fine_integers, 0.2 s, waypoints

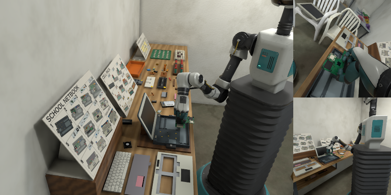R 458 -173 106, -1 -1 -100, 71 70 -1, 17, tips 17 24 107, 18 68 108, 6 45 63, -10 43 56, -22 41 51. Base. Camera 1231 477 810, -54 -68 -50, -79 61 3
45766,-17325,10609,-12078,-28973,166,1732,1730,2385,10715,1798,6763,10833,607,4469,6269,-972,4302,5631,-2196,4144,5091,0,0,0

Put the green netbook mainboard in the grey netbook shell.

47488,-18016,9569,-12079,-28971,144,249,1682,2864,10426,1887,6064,10532,605,4471,6261,-980,4317,5619,-2173,4145,5082,10,-15,5
